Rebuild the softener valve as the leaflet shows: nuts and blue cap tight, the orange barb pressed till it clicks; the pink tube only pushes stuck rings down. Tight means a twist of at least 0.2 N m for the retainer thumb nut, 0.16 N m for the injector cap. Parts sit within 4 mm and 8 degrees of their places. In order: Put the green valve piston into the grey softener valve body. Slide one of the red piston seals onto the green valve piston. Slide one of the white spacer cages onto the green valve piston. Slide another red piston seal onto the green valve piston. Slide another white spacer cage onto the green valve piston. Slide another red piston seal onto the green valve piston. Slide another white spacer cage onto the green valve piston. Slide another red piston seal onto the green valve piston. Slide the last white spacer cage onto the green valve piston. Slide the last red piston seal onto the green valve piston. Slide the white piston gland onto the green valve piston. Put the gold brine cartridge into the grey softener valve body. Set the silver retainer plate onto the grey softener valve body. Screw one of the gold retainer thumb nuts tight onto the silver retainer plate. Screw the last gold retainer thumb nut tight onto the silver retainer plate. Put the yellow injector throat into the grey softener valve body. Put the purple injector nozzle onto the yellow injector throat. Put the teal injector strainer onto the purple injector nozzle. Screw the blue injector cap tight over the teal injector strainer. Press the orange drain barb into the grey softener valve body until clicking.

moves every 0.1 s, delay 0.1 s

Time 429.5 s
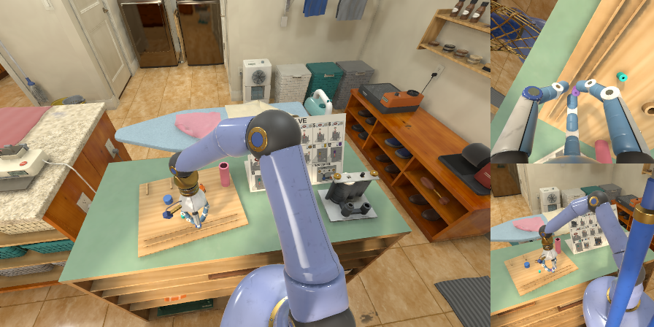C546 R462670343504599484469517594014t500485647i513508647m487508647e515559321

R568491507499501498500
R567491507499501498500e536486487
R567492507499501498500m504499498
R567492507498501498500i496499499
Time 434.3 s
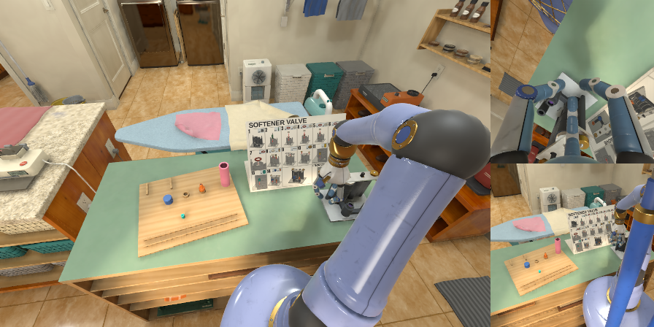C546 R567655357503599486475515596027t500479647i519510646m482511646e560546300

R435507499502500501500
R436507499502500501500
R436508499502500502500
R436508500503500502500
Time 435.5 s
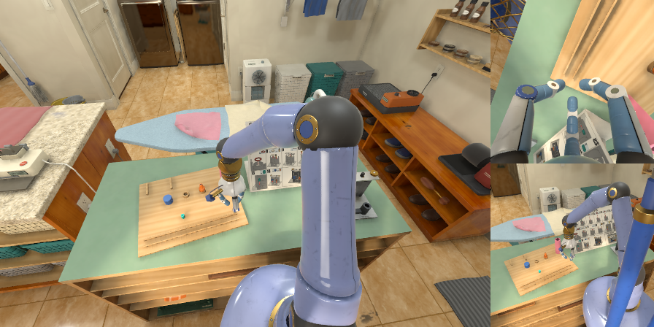C546 R482665357501600497475503597027t500479647i519510646m482511646e528551315

R436508500
R435508500502499501500
R437509500502499501500e463524512
R442510500502500501500e465525510
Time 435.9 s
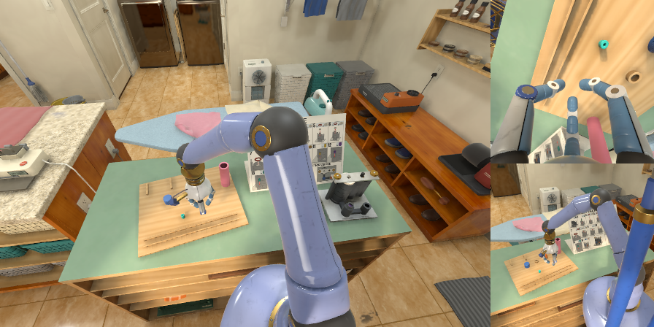C546 R458668356501600499474501597027t500479647i519510646m482511646e515558319

R454513500
R470517501
R485515501
R495507501
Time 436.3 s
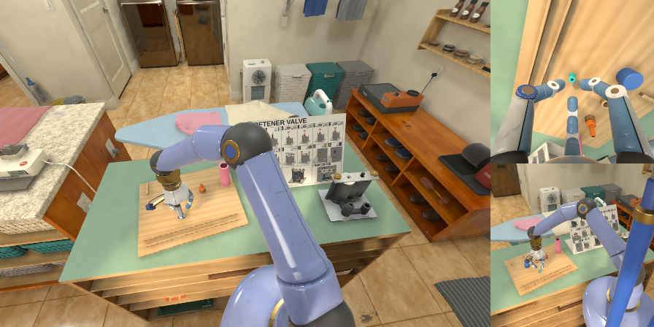C546 R440675356500600500474501597027t500479647i519510646m482511646e500569323

hold
hold
hold
R502505498t500501500i499500500m501499500
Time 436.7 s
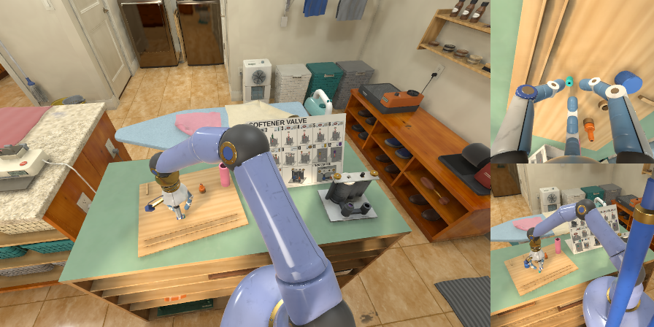C546 R440675356500600500474500597027t500479647i519510646m482511646e500569323

R502510496t500504498i495498498m504497498
R501511497t500501500i499500500m501499500
R501509499t500504498i495497498m505497498
Rt500508497i490494495m510494495
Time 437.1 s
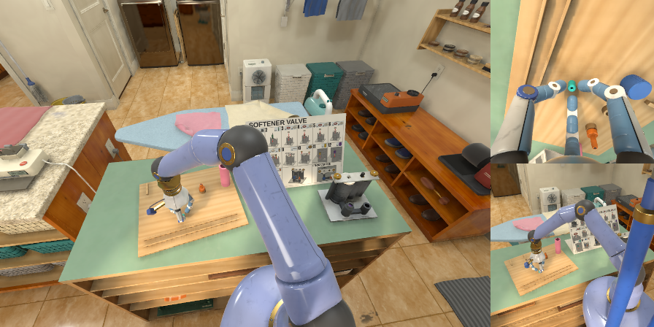C546 R440679355500600500474500597022t500481646i516510646m484510646e500570324

R500502500t500499501i501501501m499501501
Ri504502502m496502502
Rt500494503i507504504m493504504
Rt500498501i503502502
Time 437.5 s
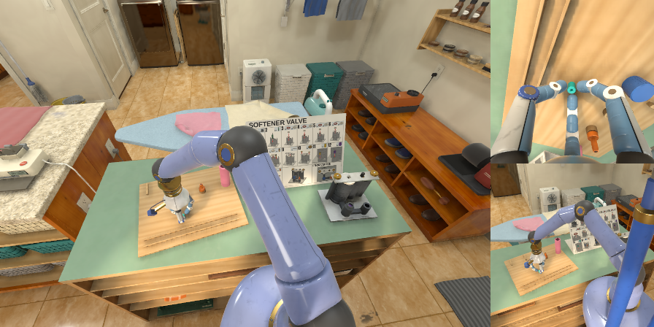C546 R440680355500600500474500597020t500481646i515509646m485509646e499571324

Rt500503500i499499501m501499501
Rt500506500i495497500m505497500
Rt500506500
Rt500506500i494497500m506497500
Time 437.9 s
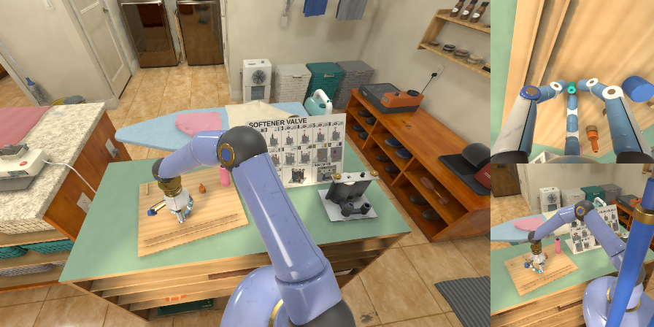C546 R440680355500600500474500597018t500484647i515509647m485509647e499571324

Rt500506500i495497500m505497500
Rt500501499i499499499m505497499
Rt500502498i497498498m503498498
Rt500506497i492495496m506496496
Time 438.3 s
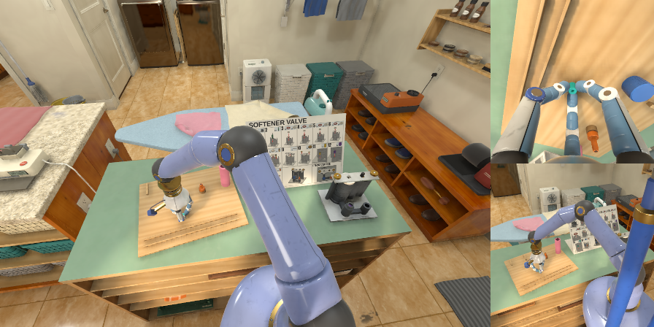C546 R440680355500600500474500597011t500486647i513507647m489506647e499571324

Rt500510496i488493494m509494494
Rt500508497i490494495m508495496
R500498500
R500494500
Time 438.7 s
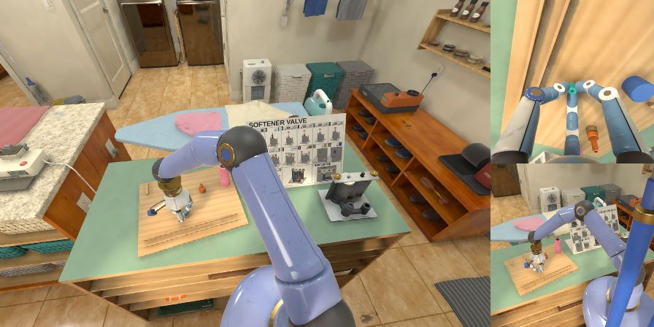C546 R440680355500600500474500597009t500488647i511507647m490506647e499571324

R503488500
R513484500
R527483500
R544484501
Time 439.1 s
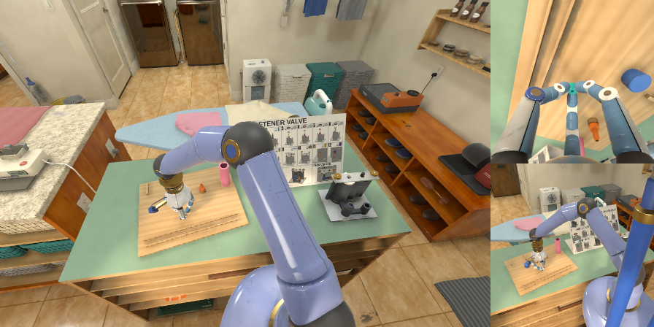C546 R446674355499600500474499597009t500488647i511507647m490506647e505565322

R557486502
R563489502t500509496i490493494m510495495e542476491
R565490501i489492494m511494494
R565490501499499499500t500510495i488492493
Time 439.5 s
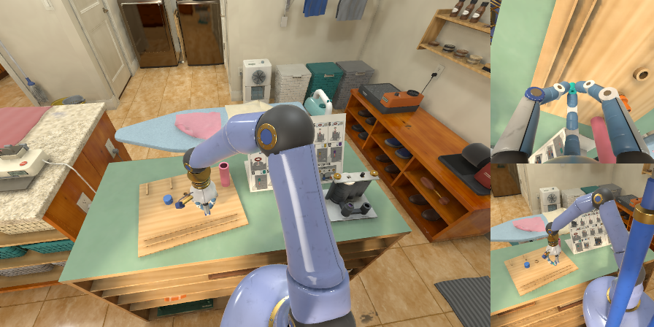C546 R468670356499600501474499597009t500488647i511507647m490506647e517556319

R566489501
R565489502
R565490502
R566490502
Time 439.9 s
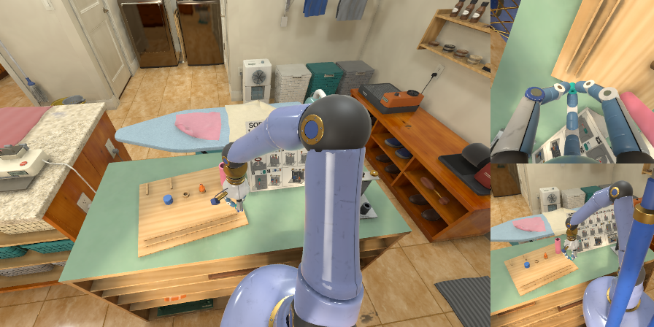C546 R500665357499600500473499596009t500488647i511507647m490506647e536547309

R565490502
R565490502e529493480
R565490502500500500500e527495482
R565490502e523496483
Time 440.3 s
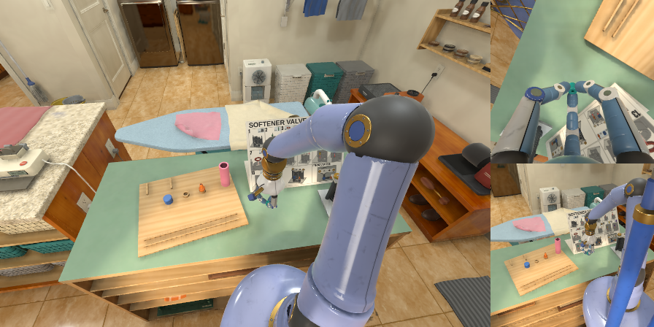C546 R529660358499600500473499596009t500488647i511507647m490506647e548543300

R564490502
R564490502
R564490502500499499500
R564490502
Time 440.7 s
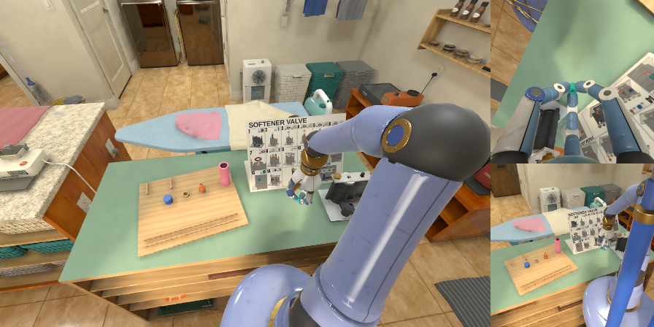C546 R553656358499600501473499596009t500488647i511507647m490506647e555542295

R565491502
R565494503
R565497503
R557504502e528514502
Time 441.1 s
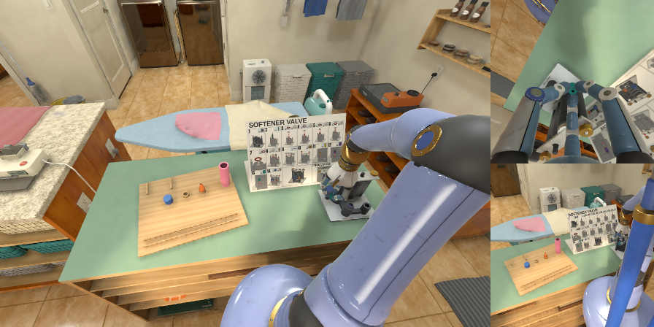C546 R585653359499600500472499596009t500488647i511507647m490506647e567546293

R548511501
R532519501
R517523501
R505516501
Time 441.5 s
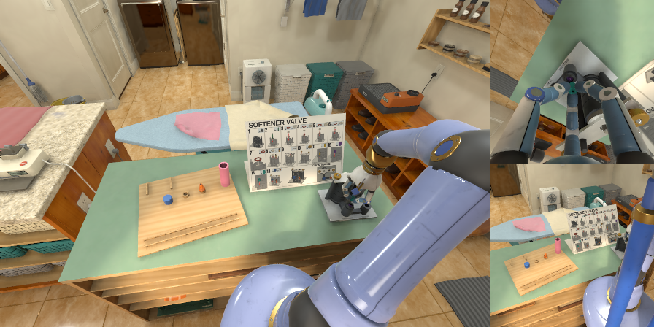C546 R600660359499600500472500596009t500488647i511507647m490506647e577552296

R501506500
hold
hold
R499504499503500500500
